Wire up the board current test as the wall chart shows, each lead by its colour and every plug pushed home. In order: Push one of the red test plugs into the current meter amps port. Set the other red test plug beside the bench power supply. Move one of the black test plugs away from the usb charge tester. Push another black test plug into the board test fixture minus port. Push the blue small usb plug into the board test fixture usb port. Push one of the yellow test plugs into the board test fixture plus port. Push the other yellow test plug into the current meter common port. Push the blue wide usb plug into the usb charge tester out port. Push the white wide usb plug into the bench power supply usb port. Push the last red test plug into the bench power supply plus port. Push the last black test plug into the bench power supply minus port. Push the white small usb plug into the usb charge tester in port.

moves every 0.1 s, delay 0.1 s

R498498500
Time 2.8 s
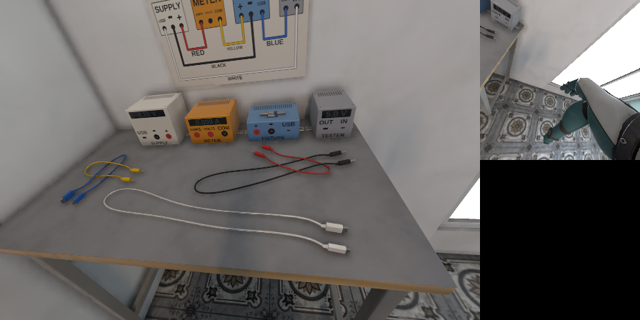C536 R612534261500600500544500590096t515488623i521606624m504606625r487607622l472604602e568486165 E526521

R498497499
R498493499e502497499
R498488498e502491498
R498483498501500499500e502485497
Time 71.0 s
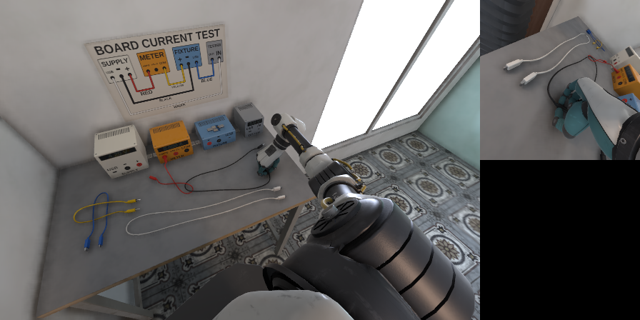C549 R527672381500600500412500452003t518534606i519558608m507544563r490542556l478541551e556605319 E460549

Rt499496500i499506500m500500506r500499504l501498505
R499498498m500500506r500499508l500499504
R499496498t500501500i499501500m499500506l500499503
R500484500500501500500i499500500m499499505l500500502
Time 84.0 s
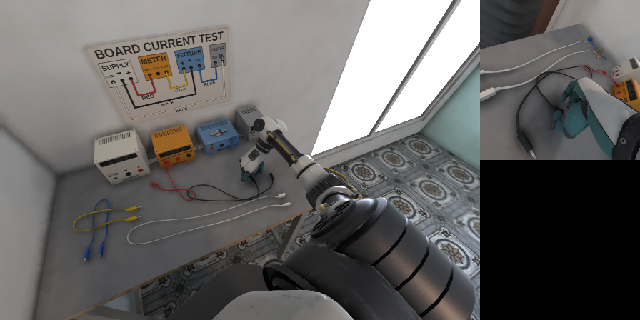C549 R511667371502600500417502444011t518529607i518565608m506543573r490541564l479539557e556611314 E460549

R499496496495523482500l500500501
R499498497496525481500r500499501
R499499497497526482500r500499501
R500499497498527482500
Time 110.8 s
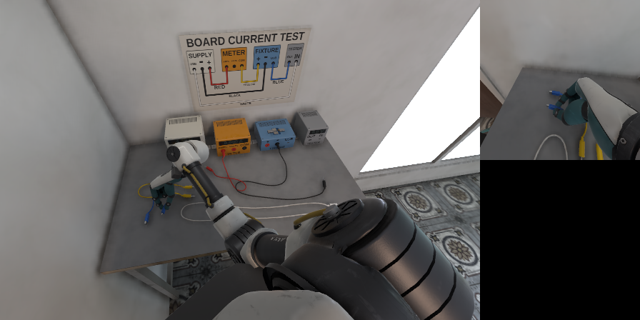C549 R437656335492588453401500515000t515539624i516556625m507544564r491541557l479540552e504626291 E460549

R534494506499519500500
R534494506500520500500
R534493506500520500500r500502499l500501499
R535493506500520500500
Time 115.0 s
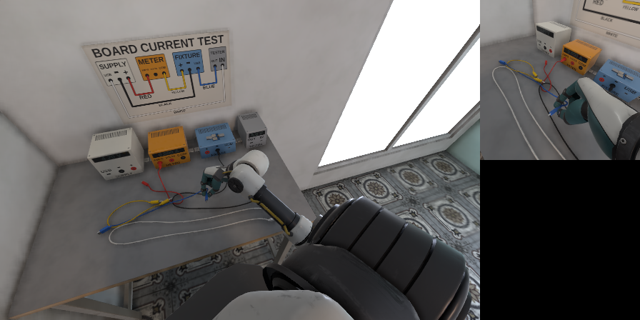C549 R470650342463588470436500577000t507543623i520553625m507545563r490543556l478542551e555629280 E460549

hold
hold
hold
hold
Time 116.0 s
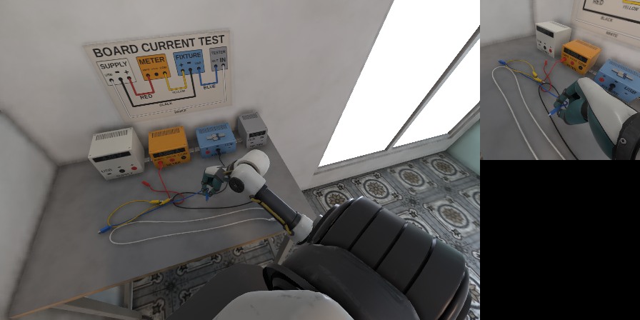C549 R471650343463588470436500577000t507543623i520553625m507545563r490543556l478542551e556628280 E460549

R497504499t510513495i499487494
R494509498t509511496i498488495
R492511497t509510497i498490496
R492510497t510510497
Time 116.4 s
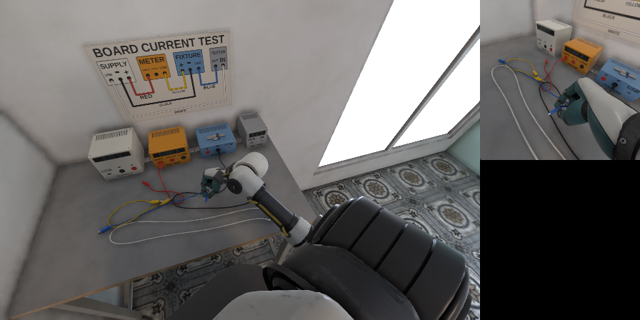C549 R470652342463588470436500577000t506541623i518554625m507545563r490543556l478542551e554629279 E460549

R495506498i501490496
Rt509510497i501490496
Ri501491496
Rt507510497
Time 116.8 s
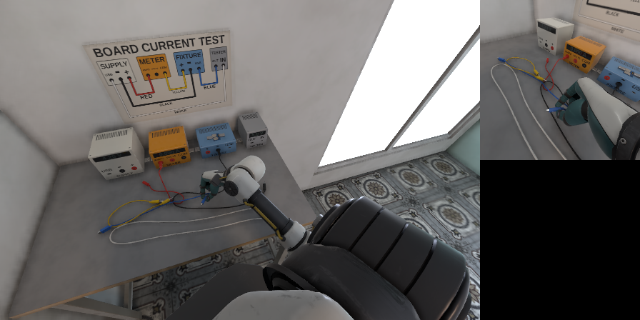C549 R468655342463588470436500577000t508539623i516555625m507545563r490543556l478542551e551631277 E460549

R499499499i502491497
hold
Rt506510497
Rt505510498
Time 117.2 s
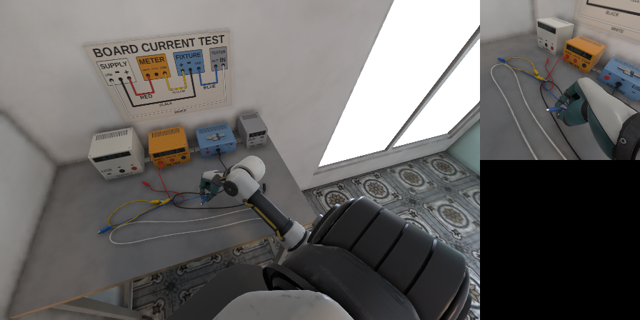C549 R468655342463588470436500577000t508539623i517555625m507545563r490543556l478542551e550631277 E460549

hold
R501497503500502500500t504512496i501489495
R503495508500507500500t504513496
R505493512500511500500
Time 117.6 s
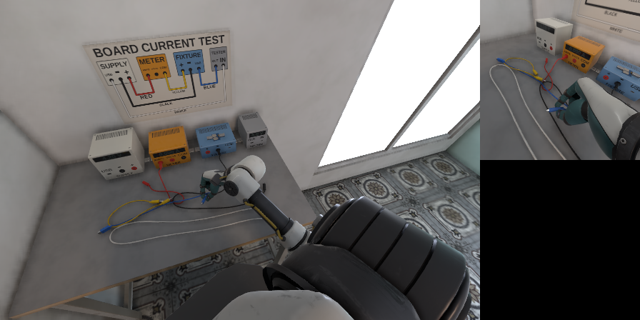C549 R469654343462588470438500578000t507540623i517554625m507545563r490543556l478542551e551631277 E460549

R507492515500513500500t506512496
R508491516500514500500i501489496
R508492516500514500500
R508492515500514500500
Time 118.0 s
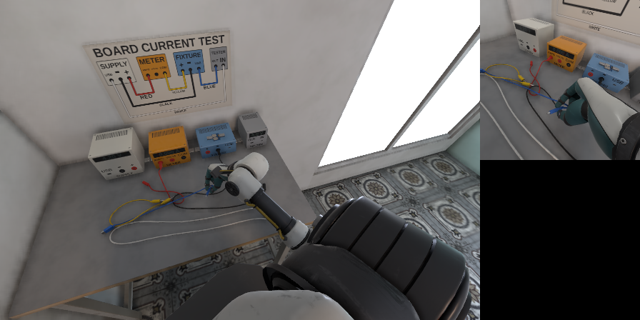C549 R472652349457588478453500588000t505540623i517554625m507545563r490543556l478542551e553630278 E460549

R509493515500513499500
R509494514500514499500
R510495514500514499500
R510496513500514500500
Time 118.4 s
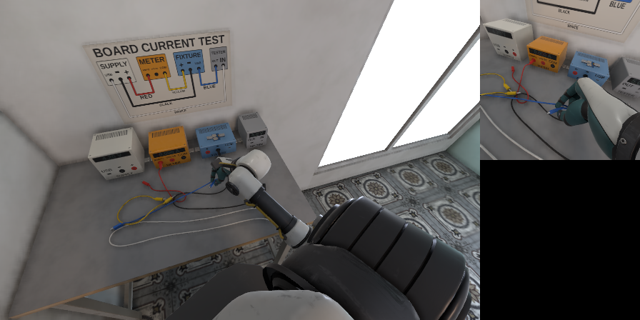C549 R476649356454588486472500596000t505540623i516554625m507545563r490543556l478542551e553630278 E460549

R511497512501514500500t506512497
R512498512501514500500
R512499511500514500500
R512499511500514499500
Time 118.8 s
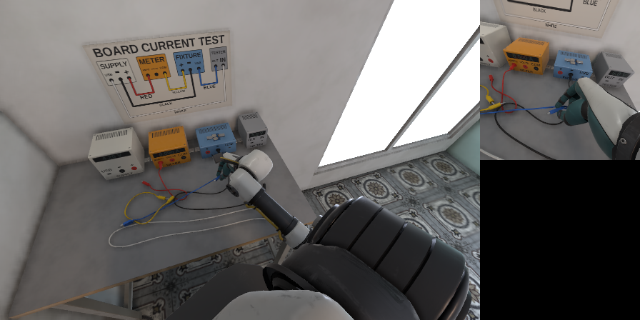C549 R481649362452588496491500600000t505540623i516553625m507545563r490543556l478542551e554630278 E460549

R512500510500514499500
R512501510500514500500
R512502509500514500500
R512501509501514500500
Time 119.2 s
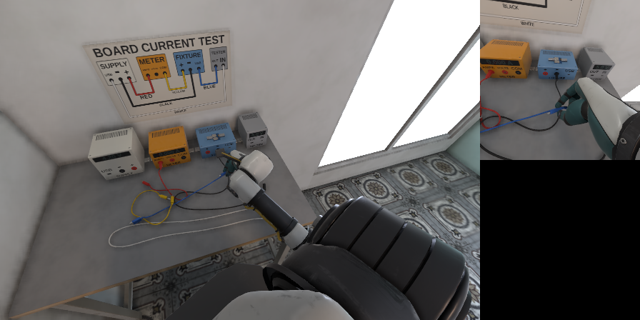C549 R486649366452588505511501599000t505540623i516554625m507545563r490543556l478542551e554630277 E460549

R512501508501513499500
R511502508500513499500
R510503507500514500500
R510503507500514500500
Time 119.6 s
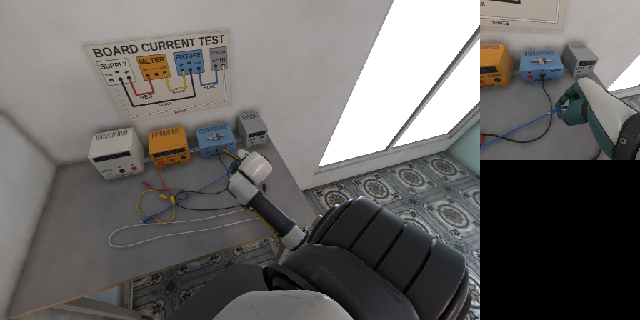C549 R491650370454588514529500596000t505540623i516554625m507545563r490543556l478542551e552630276 E460549

R509503507500514500500
R509502506500514499500
R509503505500514499500
R509503506500514500500
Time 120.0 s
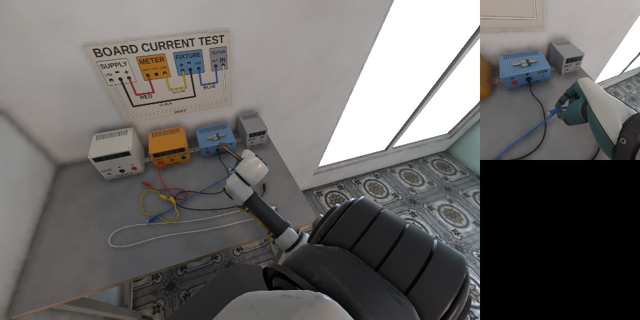C549 R496652373458588523548500588000t505540623i516554625m507545563r490543556l478542551e549632276 E460549

R509503506500514500500
R510503505500513500500
R511503505500513499500
R512503505501514499500
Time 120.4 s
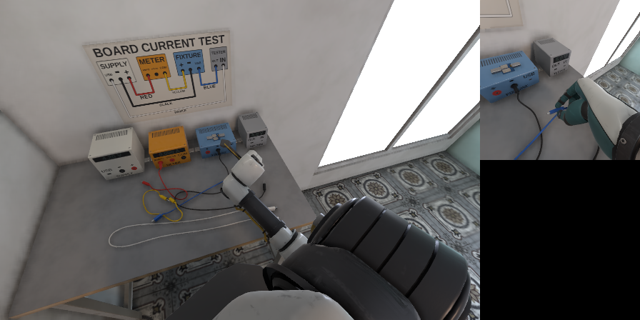C549 R501654376463588530564501577000t505540623i516554625m507545563r490543556l478542551e545632276 E460549

R512503505501514500500
R513503505500514500500
R513503505500514500500
R514503505500514499500
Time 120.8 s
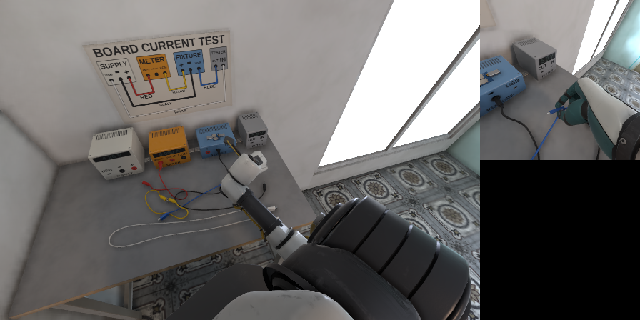C549 R506656379470588537578500563000t505540623i516554625m507545563r490543556l478542551e543632278 E460549

R514503505500514499500
R514503505500514499500
R513504504500514500500
R508506504500513500500
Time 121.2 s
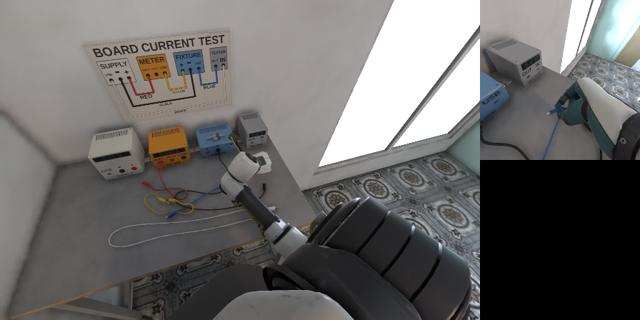C549 R513658381478588543589500546000t505540623i516554625m507545563r490543556l478542551e541632281 E460549

R500509502500512500500
R491511500500510500500
R483509498
R484505497
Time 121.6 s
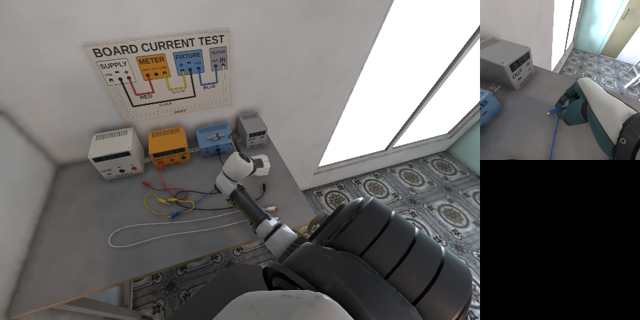C549 R512662382485588545595500532000t505540623i516554625m507545563r490543556l478542551e535632283 E460549

R491502497
hold
hold
hold
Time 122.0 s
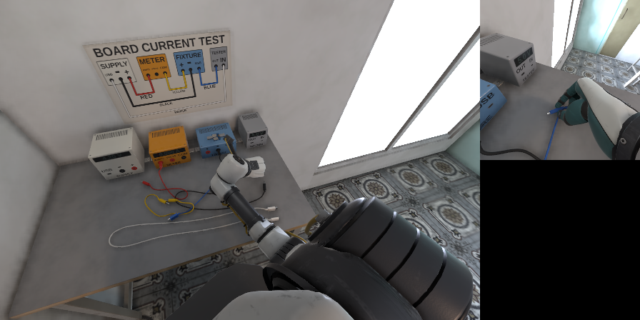C549 R509663382485588546595500532000t505540623i516554625m507545563r490543556l478542551e531633282 E460549

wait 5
R500498499
hold
hold
hold
R499500504499505502500
R498501508499511504500
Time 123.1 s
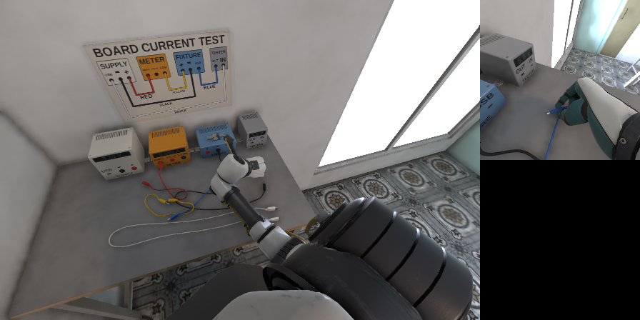C549 R509663381485588545595500532000t505540623i516554625m507545563r490543556l478542551e531633282 E460549

R496501510498514505500
R496502509498514505500
R497503507498512505500
R499504505499510504500
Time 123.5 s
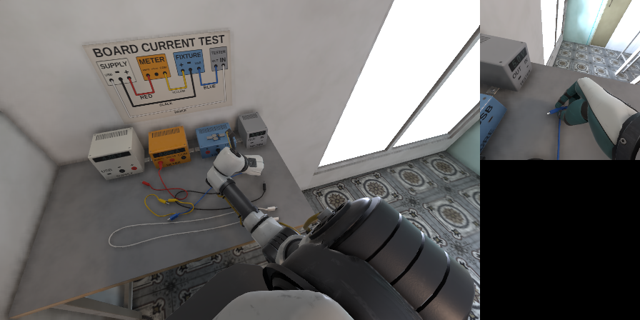C549 R509664385487588546599507515000t505540623i516554625m507545563r490543556l478542551e526631288 E460549

R499504504499509503500
R499505503499509503500
R499504502
R500503500
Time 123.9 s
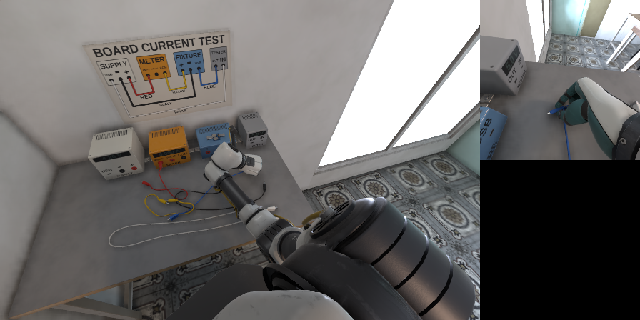C549 R508667388489588546599512501000t505540623i516554625m507545563r490543556l478542551e523629293 E460549

hold
hold
R500499499
hold
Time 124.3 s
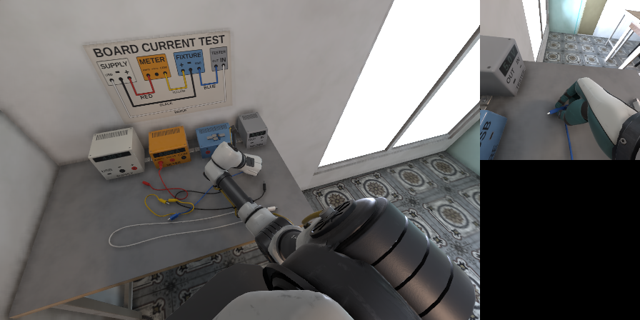C549 R509667388489588546599513499000t505540623i516554625m507545563r490543556l478542551e522629294 E460549

hold
hold
R500498499
hold
hold
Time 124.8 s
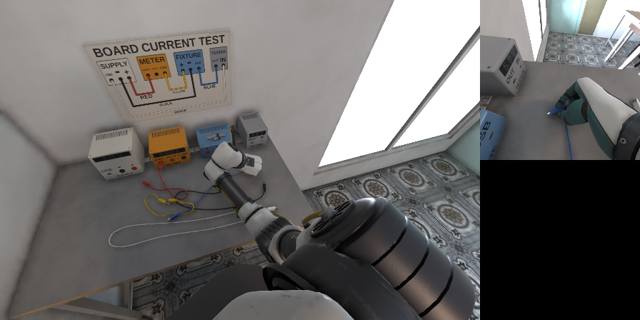C549 R509667388489588546599513499000t505540623i516554625m507545563r490543556l478542551e523629293 E460549

hold
Rt506511497i502491497
Rt503505499i501496499
Rt500499500i500501500
Rt500497500i499502500
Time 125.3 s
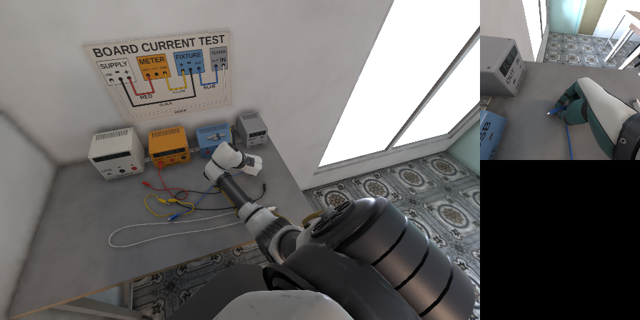C549 R509667388489588546599513499000t505540623i517554625m507545563r490543556l478542551e523629293 E460549

Rt500495500i499504500
Rt505489501i499510500m500500502r500499502l500499501
Rt508489501i498512500m500501504r500498506l501498505
Rt508494501i499506500m500499505r500499504l500498504
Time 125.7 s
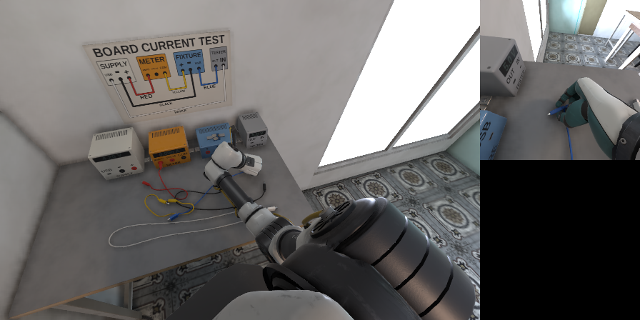C549 R509667388489588546599513500002t505535623i516559625m507545563r490543556l478541551e523629293 E460549

Rt506499500m499498507r500497504l500500505
Rm499499506r500498504l500499504
R499498499m500501503l501499504
R499490498m500500502
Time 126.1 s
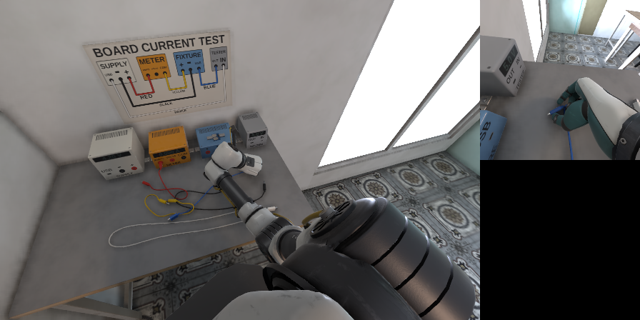C549 R509667388489588546599513500011t514529624i515565625m506543571r490540562l478540557e523629293 E460549

R500478498500499500500m500500502r500500502
R503475495500494499500
R506480492500487497500m500500502r500501501
R508489489501483497500m500500501r500501501
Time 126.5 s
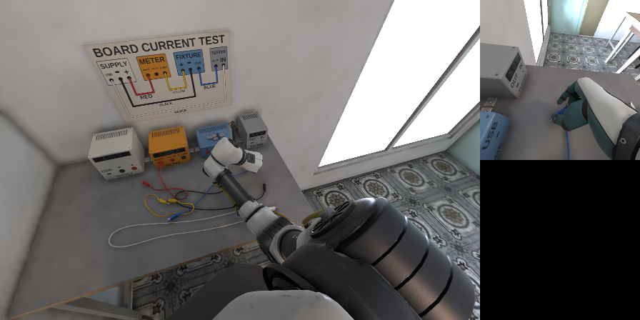C549 R509661387488588546599512503011t514529624i515565625m506544573r490539565l479539559e524629293 E460549

R508494489502482497500
R508497489502483497500
R507497489502483497500
R507497489502482497500
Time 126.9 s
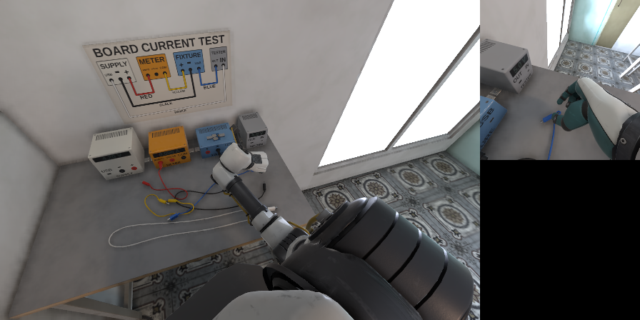C549 R512658383481588543596508527010t514529624i515565625m506544574r490540566l479539559e534631286 E460549

R507497489502482497500
R507497490502483497500
R507497490502484498500
R505497491502487498500
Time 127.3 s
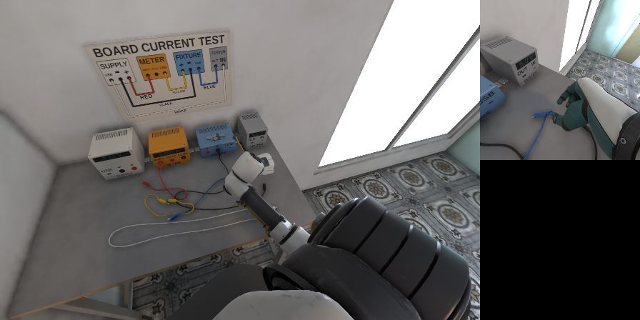C549 R515658379474588540587503550010t514529624i515565625m506544574r490540566l479539559e547631280 E460549

R503497493501490499500
R501498496501494499500
hold
R499499500500500500500
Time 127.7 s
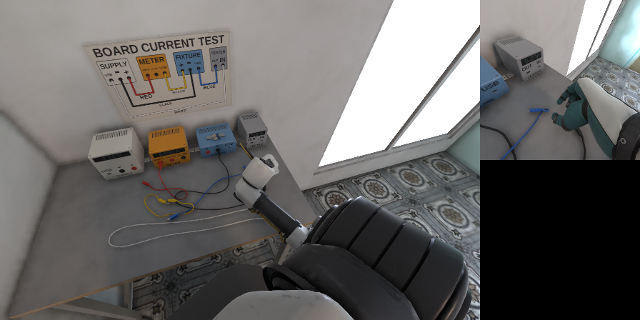C549 R516657376470588537578500563010t514529624i515565625m506544574r490540566l479539559e556629277 E460549

hold
hold
hold
hold
R496502504500495500500
